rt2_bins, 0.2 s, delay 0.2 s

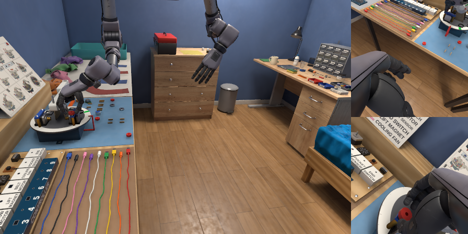R 326 -384 145, -1 -15 -99, 19 -97 14, 26, tips 17 27 123, 22 68 125, 5 69 125, -12 43 56, -28 40 51. L 180 211 269, -53 -26 -81, -77 55 32, 96, tips 15 12 123, 26 -105 124, 5 -106 125, -16 -106 122, -40 -102 103. Base. Camera 1215 -127 568, -87 19 -46, 19 98 5

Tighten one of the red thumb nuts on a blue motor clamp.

0 127 128 128 130 137 214 187 128 127 128 128 128 128 128 128 128 128 128 128 128 128 128 128 128 128 128 128 128 0 128 128 128 128 128 128 128 128 128 128 128 128 128 128 128 128 128 128
